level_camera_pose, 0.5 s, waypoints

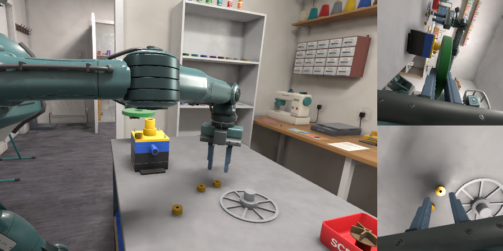R 101 257 621, -1 100 -1, 97 1 -25, 35. L -222 182 1037, 34 -1 -94, 1 -100 1, 16. Base. Camera 323, 1 22 97, 100 -6 0
R525564405499600499597501475035 L445545509534499406501400501016 B500500500

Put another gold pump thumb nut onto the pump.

R525576405500600500597500476035 L444545509534499406501400501014
